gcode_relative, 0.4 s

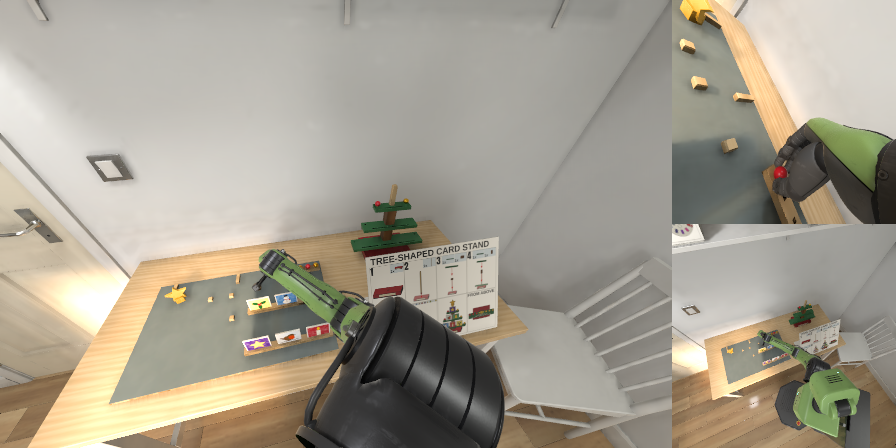R 573 -446 37, 0 -31 -95, 95 -30 10, 14, tips 14 31 124, 24 60 126, 6 61 125, -10 40 63. Base. Head -60 39. Camera 92 -75 719, 39 -68 -63, -87 -50 0

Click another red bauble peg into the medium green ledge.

G91 G1 X0.0 Y0.0 Z0.0 A0.0 B0.0 C0.0 S0.6
M100 (thumb) 0.5 0.9 -0.5
M100 (middle) 0.1 -1.3 -0.5
M100 (ring) 0.0 0.0 -2.6
